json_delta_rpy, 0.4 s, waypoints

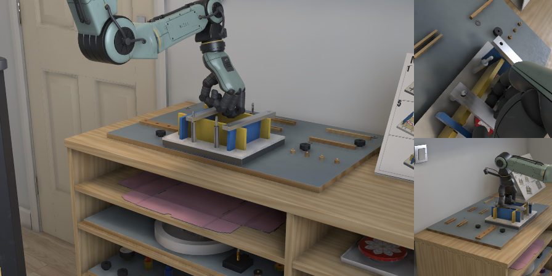R 573 64 91, -14 37 -92, 20 -90 -39, 15, tips 22 32 129, 23 81 127, 8 52 92, -13 49 79. Base. Camera -442 -1012 495, 64 70 -31, 74 -68 0

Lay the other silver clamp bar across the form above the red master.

{"arm": {"position": {"x": -1.2, "y": -4.3, "z": 0.0}, "rotation": {"roll": 0.1, "pitch": -0.2, "yaw": 0.1}, "grip": 0.16, "thumb": {"thumb_x": 0.1, "thumb_y": -1.3, "thumb_z": 0.1}, "index": {"index_x": -0.9, "index_y": 2.0, "index_z": 2.5}, "middle": {"middle_x": -0.6, "middle_y": 0.5, "middle_z": 2.3}, "ring": {"ring_x": 0.0, "ring_y": 0.0, "ring_z": 0.1}}, "base": {"forward": 0.1, "left": 0.0, "turn_left": 0.0}}
